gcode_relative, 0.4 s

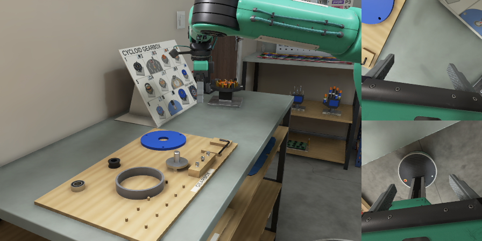R 347 -138 377, 0 1 -100, 0 -100 -1, 110. L 593 248 119, 0 0 -100, 59 -81 0, 110. Base. Camera -23 1126 403, 59 -74 -33, -78 -62 0

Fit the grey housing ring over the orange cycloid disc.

T1 G91 G1 X-0.1 Y0.3 Z0.1
T2 G91 G1 X-25.3 Y89.4 Z-8.0 A-0.1 B0.2 C6.4 S110.0
